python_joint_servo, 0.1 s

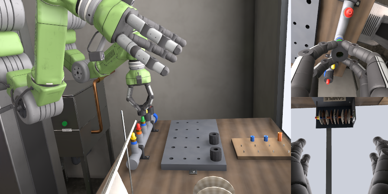R joints 30 -4 55 99 67 -122 -62, 568 -362 367, 82 0 -57, 0 100 0, 126, tips 18 -74 147, 18 74 147, -18 74 147, -18 -74 147. L joints -24 -33 77 74 105 165 143, 391 63 133, 0 0 -100, -97 -26 0, 6, tips 19 11 145, 18 -11 145, -18 -11 145, -18 12 145. Torso joints 724. Base. Camera 613 -794 409, -22 94 -26, 97 20 -10
right.servo_j([0.528, -0.062, 0.963, 1.731, 1.168, -2.137, -1.085])
right.gripper.move(0.126)
right.move_thumb(0.018, -0.074, 0.147)
right.move_index(0.018, 0.074, 0.147)
right.move_middle(-0.018, 0.074, 0.147)
right.move_ring(-0.018, -0.074, 0.147)
left.servo_j([-0.410, -0.579, 1.352, 1.291, 1.826, 2.880, 2.497])
left.gripper.move(0.006)
left.move_thumb(0.019, 0.011, 0.145)
left.move_index(0.018, -0.011, 0.145)
left.move_middle(-0.018, -0.011, 0.145)
left.move_ring(-0.018, 0.012, 0.145)
torso.move(0.724)
base.move(0.000, 0.000, 0.000)

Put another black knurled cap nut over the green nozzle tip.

left.servo_j([-0.409, -0.568, 1.324, 1.306, 1.835, 2.872, 2.502])
left.gripper.move(0.000)
left.move_thumb(0.018, 0.001, 0.141)
left.move_index(0.018, 0.003, 0.139)
left.move_middle(-0.018, 0.004, 0.138)
left.move_ring(-0.018, -0.002, 0.139)
